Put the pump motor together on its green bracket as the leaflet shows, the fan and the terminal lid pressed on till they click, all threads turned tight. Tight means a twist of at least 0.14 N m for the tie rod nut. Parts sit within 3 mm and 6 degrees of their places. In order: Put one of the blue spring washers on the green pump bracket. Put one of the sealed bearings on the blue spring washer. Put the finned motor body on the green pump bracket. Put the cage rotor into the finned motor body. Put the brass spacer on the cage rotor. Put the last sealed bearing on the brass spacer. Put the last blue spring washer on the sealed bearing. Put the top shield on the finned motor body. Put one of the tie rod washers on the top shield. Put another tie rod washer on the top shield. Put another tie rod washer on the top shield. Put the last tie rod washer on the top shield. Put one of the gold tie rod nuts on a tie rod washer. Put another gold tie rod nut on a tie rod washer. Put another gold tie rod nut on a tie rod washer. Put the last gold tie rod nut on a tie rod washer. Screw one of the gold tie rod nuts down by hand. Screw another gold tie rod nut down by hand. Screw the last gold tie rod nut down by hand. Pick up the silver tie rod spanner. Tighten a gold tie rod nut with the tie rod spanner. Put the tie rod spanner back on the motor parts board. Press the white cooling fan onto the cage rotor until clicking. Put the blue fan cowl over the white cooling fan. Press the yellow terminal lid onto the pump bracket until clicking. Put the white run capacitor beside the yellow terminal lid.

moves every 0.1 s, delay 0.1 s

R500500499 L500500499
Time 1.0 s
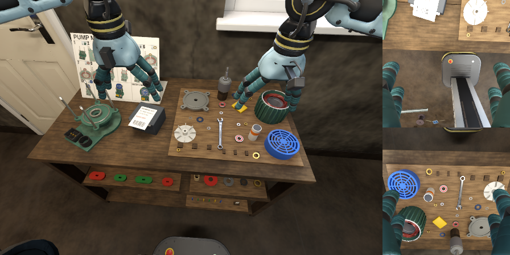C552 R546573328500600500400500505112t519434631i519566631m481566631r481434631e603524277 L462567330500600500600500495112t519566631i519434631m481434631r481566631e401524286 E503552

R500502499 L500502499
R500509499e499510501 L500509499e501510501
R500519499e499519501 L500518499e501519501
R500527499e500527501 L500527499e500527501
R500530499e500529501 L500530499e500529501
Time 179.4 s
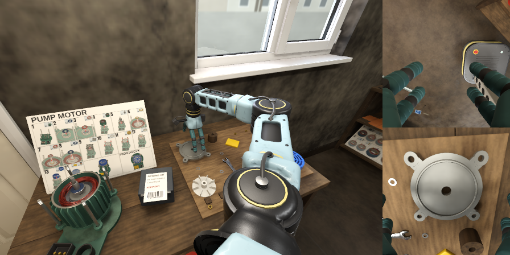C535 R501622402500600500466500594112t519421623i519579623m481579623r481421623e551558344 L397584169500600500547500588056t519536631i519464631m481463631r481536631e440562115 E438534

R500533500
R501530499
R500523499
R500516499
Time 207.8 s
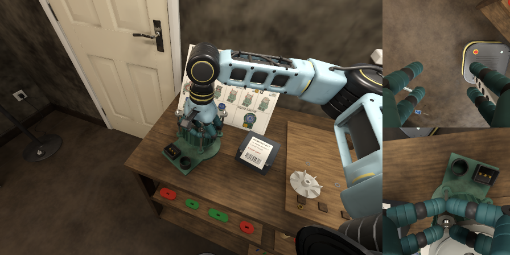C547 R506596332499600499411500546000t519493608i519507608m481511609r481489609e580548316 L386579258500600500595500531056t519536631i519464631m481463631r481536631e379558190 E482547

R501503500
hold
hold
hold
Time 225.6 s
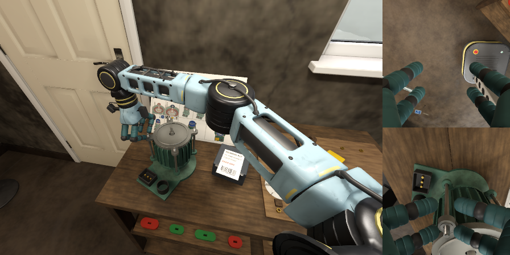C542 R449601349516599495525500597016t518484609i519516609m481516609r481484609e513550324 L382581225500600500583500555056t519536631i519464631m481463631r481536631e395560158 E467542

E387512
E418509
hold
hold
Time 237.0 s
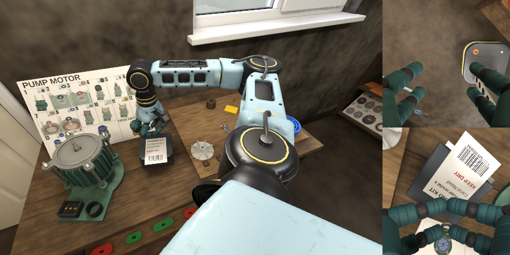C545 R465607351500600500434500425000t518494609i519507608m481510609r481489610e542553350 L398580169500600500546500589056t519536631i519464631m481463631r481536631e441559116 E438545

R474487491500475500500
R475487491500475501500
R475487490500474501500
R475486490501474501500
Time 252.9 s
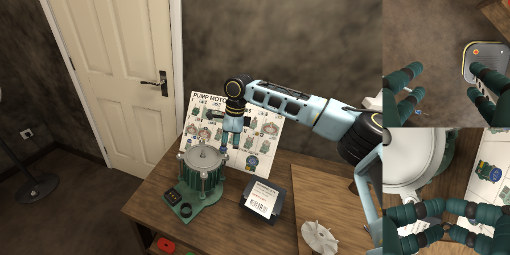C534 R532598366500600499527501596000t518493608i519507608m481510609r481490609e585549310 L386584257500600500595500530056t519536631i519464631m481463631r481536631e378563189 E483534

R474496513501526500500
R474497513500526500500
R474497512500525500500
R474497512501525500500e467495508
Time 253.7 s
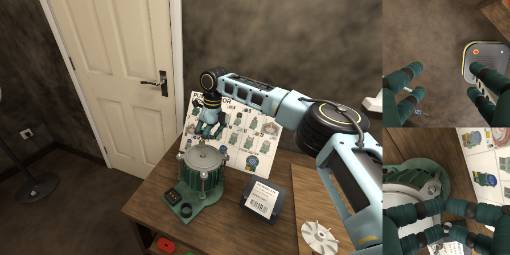C534 R516596374500600499574500567000t518493608i519507608m481510609r481490609e565547316 L386584257500600500595500530056t519536631i519464631m481463631r481536631e379563189 E483534

R484500508501516500500
R487500506501514500500
R490501505501511500500
R492502503501508501500
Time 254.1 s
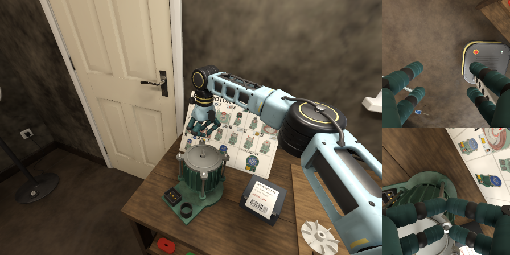C534 R510596377500600500585500552000t518493608i519507608m481510609r481490609e557548317 L386584257500600500595500530056t519536631i519464631m481463631r481536631e379563189 E483534

R496502502500505501500
hold
R500500500500501500500
hold
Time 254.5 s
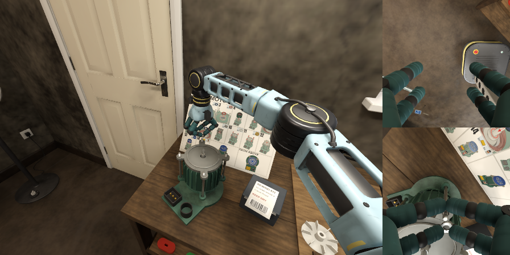C534 R508597378500600500589500546000t518493608i519507608m481510609r481490609e554548317 L386584257500600500595500530056t519536631i519464631m481463631r481536631e379563189 E483534

hold
hold
R501502499
R501506499
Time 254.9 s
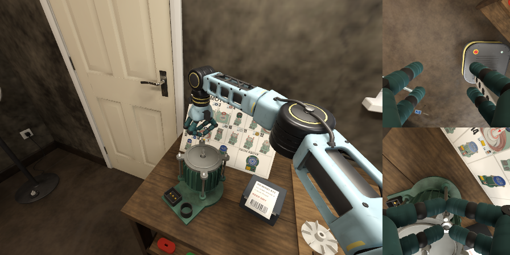C534 R508597378500600500589500545000t518493608i519507608m481510609r481490609e553548317 L386584257500600500595500530056t519536631i519464631m481463631r481536631e379563189 E483534

R501508499
R501509499
R501509499
R501509499
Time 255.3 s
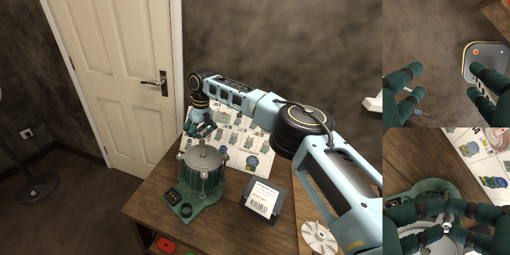C534 R507599378500600500589500545000t518493608i519507608m481510609r481490609e553549317 L386584257500600500595500530056t519536631i519464631m481463631r481536631e379563189 E483534

R501509499
R501508499
R501506499
hold
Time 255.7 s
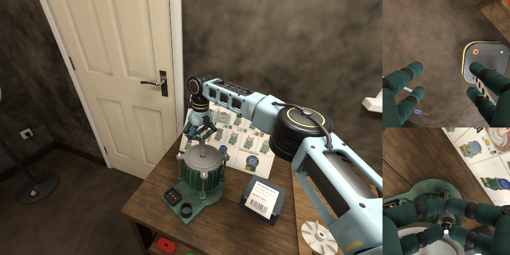C534 R507602378500600500589500545000t518493608i519507608m481510609r481490609e554550317 L386584257500600500595500530056t519536631i519464631m481463631r481536631e379563189 E483534

hold
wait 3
Rt500498500i500502500m500499499r500501499
Rt500494501i500506501m500503500r500497500
Rt500492501i500509501m500505500r500495500
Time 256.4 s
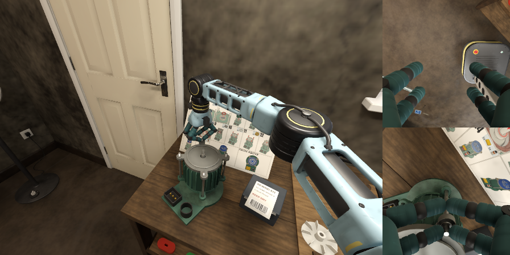C534 R507603378500600500589500545000t518493608i519507608m481511609r481489609e554551317 L386584257500600500595500530056t519536631i519464631m481463631r481536631e379563189 E483534

Rt500493501m500506501r500495500
Rm500504500
hold
hold
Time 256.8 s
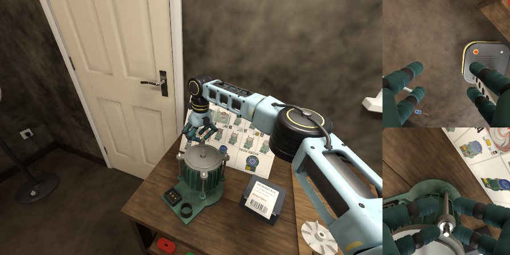C534 R507603378500600500589500545016t518484609i519516609m481516609r481484609e554551317 L386584257500600500595500530056t519536631i519464631m481463631r481536631e379563189 E483534

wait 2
R504490497
R510481495
R525478489
R540482481e551490493
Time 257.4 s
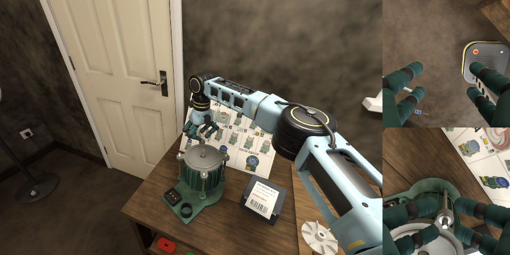C534 R509600378500600500589500545016t518484609i519516609m481517609r481484609e555550317 L386584257500600500595500530056t519536631i519464631m481463631r481536631e379563189 E483534

R554490475e565492488
R562497471500500500500
R566502469
R568505468
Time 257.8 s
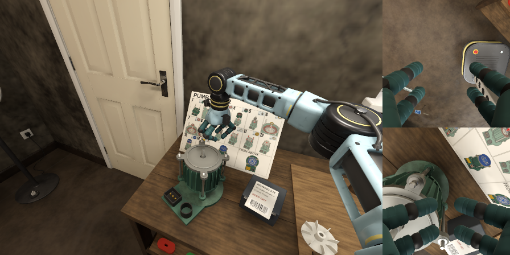C534 R525597371500600501589499546016t518484609i519516609m481517609r481484609e573547314 L386584257500600500595500530056t519536631i519464631m481463631r481536631e379563189 E483534

R568506468
R568507468
R568507468
R568507468
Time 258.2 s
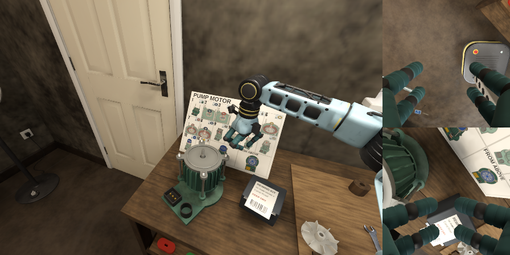C534 R546599361500600502589499546016t518484609i519516609m481517609r481484609e594550305 L386584257500600500595500530056t519536631i519464631m481463631r481536631e378563189 E483534

R567507468
R567507468
R567507468
R567507468
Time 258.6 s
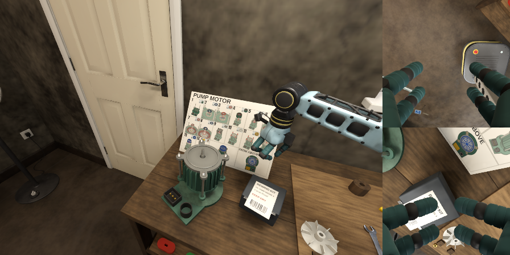C534 R567601352500600501589500546016t518484609i519516609m481517609r481484609e609553291 L386584258500600500595500530056t519536631i519464631m481463631r481536631e378563189 E483534

R563507470
R556506473
R539504481
R522502489
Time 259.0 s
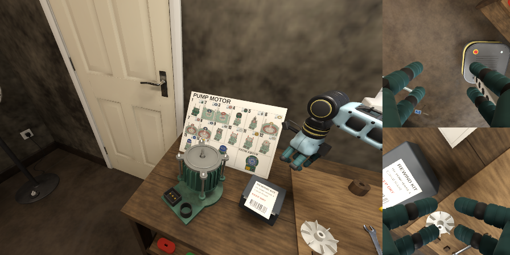C534 R586603343499600501589500546016t518484609i519516609m481517609r481484609e618557276 L386584258500600500595500530056t519536631i519464631m481463631r481536631e378563189 E483534

hold
hold
hold
hold
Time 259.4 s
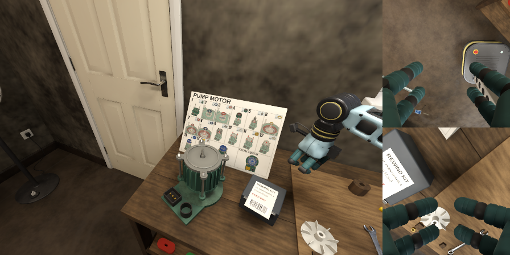C534 R590603342500600500589500546016t518484609i519516609m481517609r481484609e620558272 L386584258500600500595500530056t519536631i519464631m481463631r481536631e378563189 E483534

B499499501
B495495506
B486488515
B477479526
B468470536
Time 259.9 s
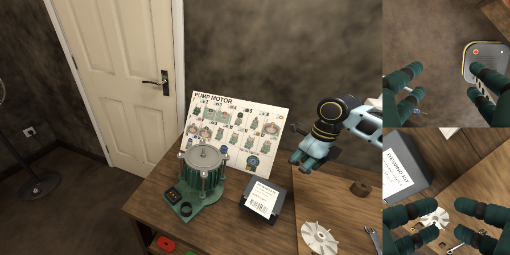C535 R590603341500600500589500546016t518484609i519516609m481517609r481484609e621557270 L386585257501600500595500530056t519536631i519464631m481463631r481536631e380563188 E483534

B461464543
B457460548
B455457551
B455457552
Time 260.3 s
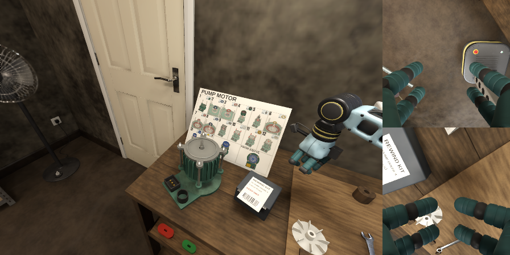C534 R590603342500600501589500545016t518484609i519516609m481517609r481484609e620558272 L386584258500600500595500530056t519536631i519464631m481463631r481536631e378563189 E483534

B457459549
B461463544
B467469537
B475477528
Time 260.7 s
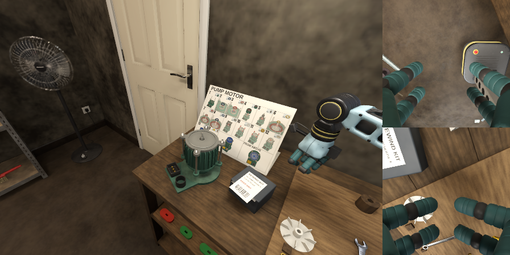C534 R589603342500600500589500546016t518484609i519516609m481517609r481484609e619558273 L386584258500600500595500530056t519536631i519464631m481463631r481536631e378563190 E483534

B485486517
hold
hold
hold
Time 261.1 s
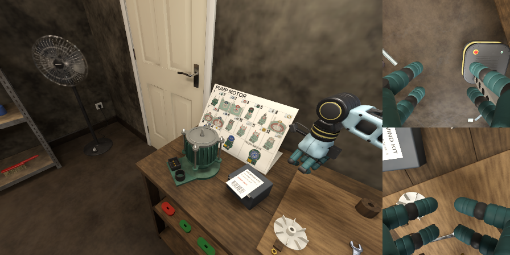C534 R589603342500600501589500546016t518484609i519516609m481517609r481484609e618558273 L385584258500600500595500530056t519536631i519464631m481463631r481536631e377563190 E483534

hold
hold
hold
hold
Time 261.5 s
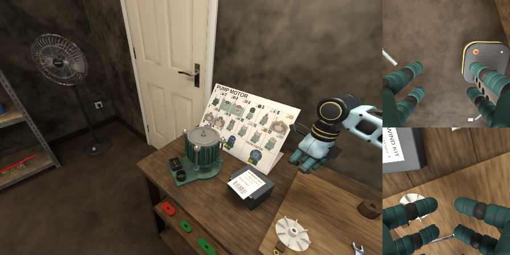C534 R590603342500600500589500546016t518484609i519516609m481517609r481484609e620558272 L386584258500600500595500530056t519536631i519464631m481463631r481536631e378563189 E483534

hold
E498500
E481501
E452502
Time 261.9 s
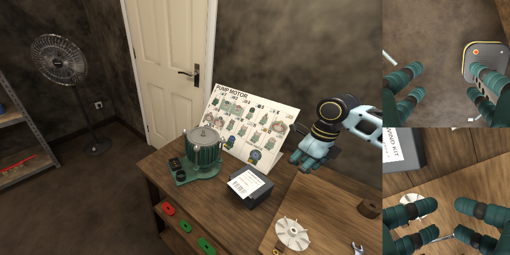C534 R589603342500600500589500546016t518484609i519516609m481517609r481484609e620558272 L386584258500600500595500530056t519536631i519464631m481463631r481536631e378563189 E483534

E418503
E389503
E370503
E366503
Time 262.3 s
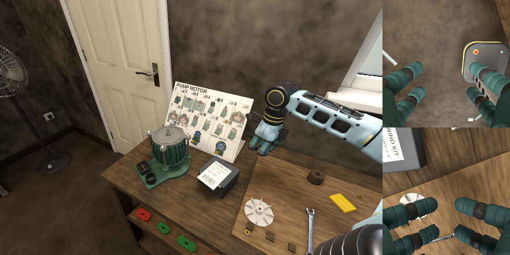C535 R553603363500600500572500569016t518484609i519516609m481517609r481484609e602557304 L382584224500600500583500556056t519536631i519464631m481463631r481536631e394563156 E466535

E377503
E403503
E438502
hold
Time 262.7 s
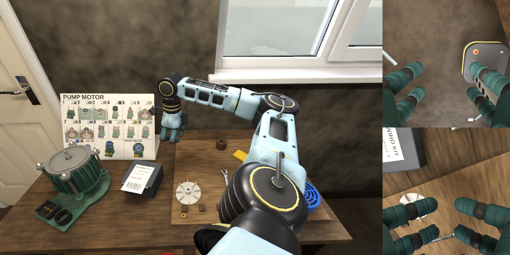C536 R476603371500600500527500596016t518484609i519516609m481517609r481484609e548557346 L400584164500600500543500591056t519536631i519464631m481463631r481536631e445563112 E436536

hold
hold
hold
hold
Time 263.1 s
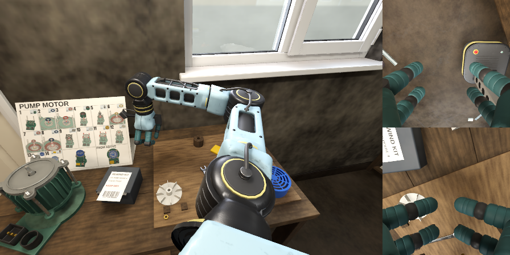C536 R461603368500600500516500599016t518484609i519516609m481517609r481484609e535557351 L408584154500600500532500595056t519536631i519464631m481463631r481536631e458563107 E429536

hold
R512503506500496500500t500499500i500501500r500499500
R525507513500492500500
R540512521500488500500
R551516527500485500500
R557518530500482500500
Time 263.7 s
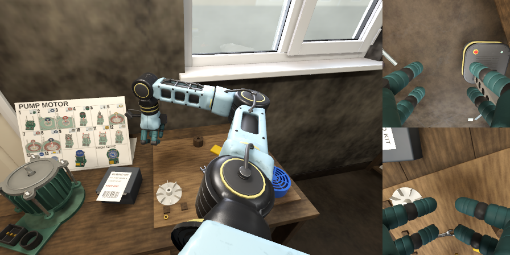C536 R467605371500600500509500600018t518483610i519517609m481517609r481483609e540558349 L408584154500600500532500595056t519536631i519464631m481463631r481536631e459563107 E429536

R559519531500481500500
R560519532500481500500e531506481
R560519532501481499500e527506482
R560519532501481499500
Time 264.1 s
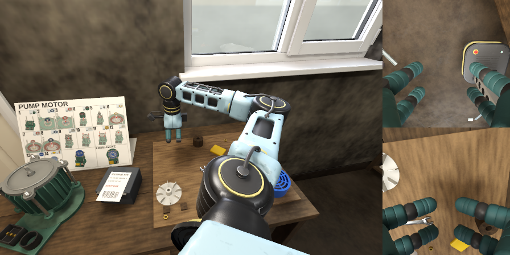C536 R484611381499600500489500599018t518483610i519517609m481517609r481483609e551559343 L408584154500600500532500595056t519536631i519464631m481463631r481536631e458563107 E429536

R560519532501481499500
R561519532500481499500
R561519532500481500500
R560519532501481500500
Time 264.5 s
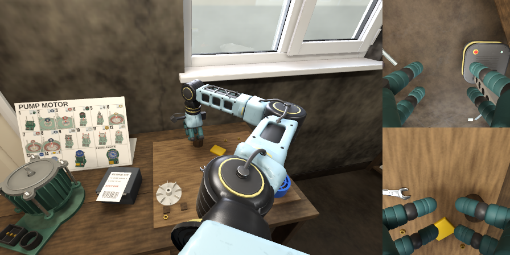C536 R503617392500600500469500595018t518483610i519517609m481517609r481483609e558561338 L408584154500600500532500595056t519536631i519464631m481463631r481536631e458563107 E429536

R560519532501481500500e505503496
R560519532501481499500e501505499
R559518532501481499500
R555517530501482499500
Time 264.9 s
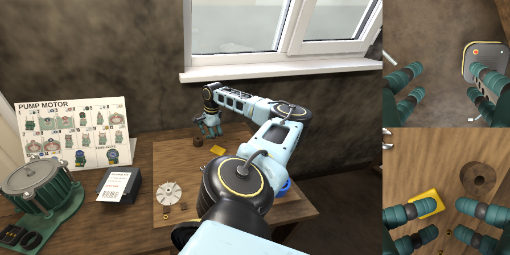C536 R522623402499600499450500586018t518483610i519517609m481517609r481483609e560561336 L408584154500600500532500595056t519536631i519464631m481463631r481536631e458563107 E429536

R549515526501484499500
R535510518501489499500
R519505510
hold
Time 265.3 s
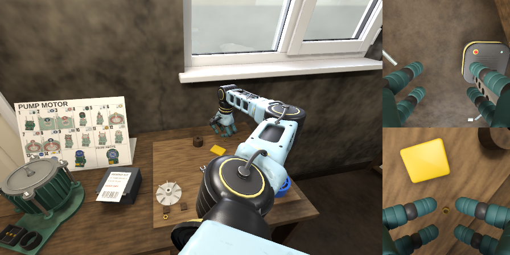C536 R538628411500600499435500576018t518483610i519517609m481517609r481483609e557562338 L408584154500600500532500595056t519536631i519464631m481463631r481536631e458563107 E429536

hold
hold
hold
hold
hold
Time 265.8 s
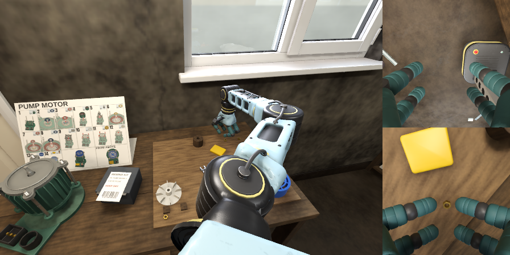C536 R540629412500600500434500575018t518483610i519517609m481517609r481483609e557562338 L408584154500600500532500595056t519536631i519464631m481463631r481536631e458563107 E429536

R499499499
hold
hold
R499500499
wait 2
R500499500
hold
R501503499500497500500
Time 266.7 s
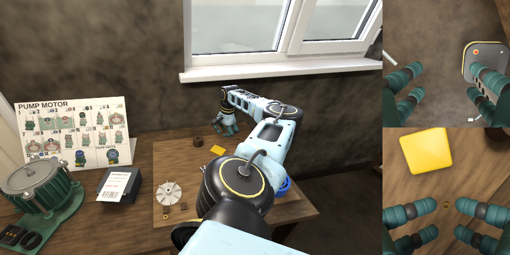C536 R539629412500600500434500575018t518483610i519517609m481517609r481483609e557562338 L408584154500600500532500595056t519536631i519464631m481463631r481536631e458563107 E429536

R501510498500491500500
R502515498501487500500
R503518498501486500500
R502520499501488501500
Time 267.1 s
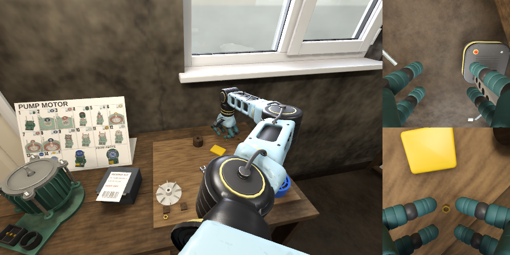C536 R540632412500600500427500568018t518483610i519517609m481517609r481483609e557563339 L408584154500600500532500595056t519536631i519464631m481463631r481536631e458563107 E429536

R502524499
R501523499
R501519499
R500513499
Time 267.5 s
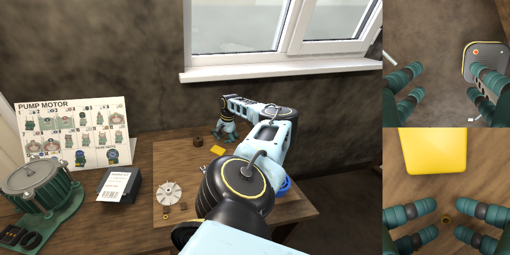C536 R540639412500600500422499562018t518483610i519517609m481517609r481483609e556564339 L408584154500600500532500595056t519536631i519464631m481463631r481536631e458563107 E429536

hold
hold
R500500499500500500500
hold
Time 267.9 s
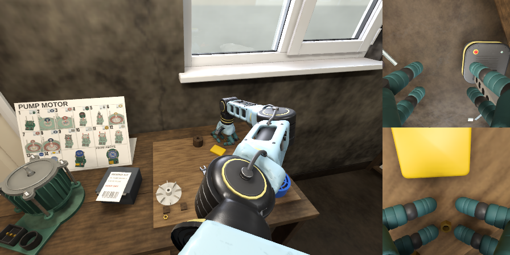C536 R540642411500600501422499562018t518483610i519517609m481517609r481483609e555565339 L408584154500600500532500595056t519536631i519464631m481463631r481536631e458563107 E429536

hold
Rt500505500i500495500m500495501r500505500
Rm500495501
Rt500505500i500495500m500495500r500505500
Rt500506500i500495500m500494500r500505500
Rt500505500i500495500m500494500r500505500
